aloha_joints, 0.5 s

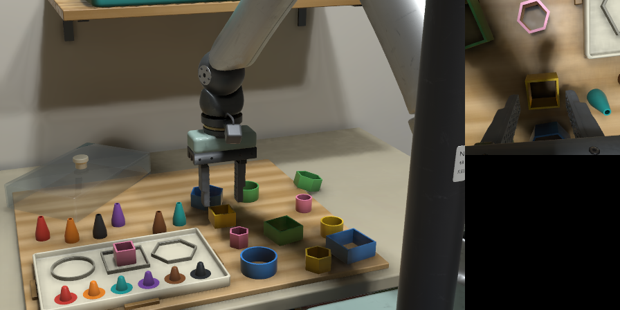R joints -16 30 4 109 -3 40 23, 499 159 62, 0 0 -100, 3 100 0, 50. Torso joints 515. Base. Camera -519 507 537, 88 -32 -35, -34 -94 0
[-0.280, 0.528, 0.064, 1.910, -0.046, 0.704, 0.400, 0.45, 0.515, 0.000, 0.000, 0.000]

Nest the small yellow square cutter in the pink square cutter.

[-0.285, 0.576, 0.060, 1.920, -0.050, 0.646, 0.405, 0.46, 0.515, 0.000, 0.000, 0.000]
